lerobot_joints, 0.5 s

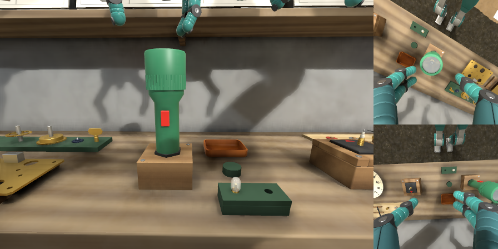R joints 133 73 -70 111 119 -102 -17, 422 -160 262, 0 1 -100, 1 100 1, 69, tips 0 -44 146, 12 42 146, -12 42 146. L joints 132 51 -69 99 -68 102 -164, 449 45 242, 0 0 -100, -43 90 0, 76, tips 0 47 146, 12 -46 147, -12 -46 147. Torso joints 381. Base. Head 0 14. Camera 188 0 154, 97 0 -24, 0 -100 0
{"right_j1.pos": 132.9, "right_j2.pos": 72.9, "right_j3.pos": -69.7, "right_j4.pos": 111.0, "right_j5.pos": 119.1, "right_j6.pos": -102.3, "right_j7.pos": -17.1, "right_grip.pos": 55, "right_thumb_x.pos": 0.0, "right_thumb_y.pos": -43.6, "right_thumb_z.pos": 145.8, "right_index_x.pos": 11.5, "right_index_y.pos": 42.3, "right_index_z.pos": 146.4, "right_middle_x.pos": -11.5, "right_middle_y.pos": 42.3, "right_middle_z.pos": 146.4, "left_j1.pos": 131.7, "left_j2.pos": 51.1, "left_j3.pos": -68.9, "left_j4.pos": 98.5, "left_j5.pos": -67.6, "left_j6.pos": 101.7, "left_j7.pos": -164.4, "left_grip.pos": 60, "left_thumb_x.pos": 0.0, "left_thumb_y.pos": 47.1, "left_thumb_z.pos": 145.6, "left_index_x.pos": 11.5, "left_index_y.pos": -45.9, "left_index_z.pos": 146.8, "left_middle_x.pos": -11.5, "left_middle_y.pos": -45.9, "left_middle_z.pos": 146.8, "t1.pos": 380.6, "forward.pos": 0.0, "left.pos": 0.0, "turn_left.pos": 0.0, "pan.pos": -0.1, "tilt.pos": 14.0}

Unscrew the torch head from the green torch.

{"right_j1.pos": 132.9, "right_j2.pos": 72.9, "right_j3.pos": -69.7, "right_j4.pos": 111.0, "right_j5.pos": 119.1, "right_j6.pos": -102.3, "right_j7.pos": -17.1, "right_grip.pos": 55, "right_thumb_x.pos": 0.0, "right_thumb_y.pos": -43.9, "right_thumb_z.pos": 145.8, "right_index_x.pos": 11.5, "right_index_y.pos": 42.7, "right_index_z.pos": 146.5, "right_middle_x.pos": -11.5, "right_middle_y.pos": 42.7, "right_middle_z.pos": 146.5, "left_j1.pos": 127.4, "left_j2.pos": 49.1, "left_j3.pos": -70.4, "left_j4.pos": 102.1, "left_j5.pos": -71.8, "left_j6.pos": 97.4, "left_j7.pos": -162.0, "left_grip.pos": 60, "left_thumb_x.pos": 0.0, "left_thumb_y.pos": 47.0, "left_thumb_z.pos": 145.2, "left_index_x.pos": 11.5, "left_index_y.pos": -46.2, "left_index_z.pos": 146.8, "left_middle_x.pos": -11.5, "left_middle_y.pos": -46.3, "left_middle_z.pos": 146.8, "t1.pos": 380.6, "forward.pos": -0.2, "left.pos": 0.1, "turn_left.pos": 0.0, "pan.pos": -0.1, "tilt.pos": 13.9}
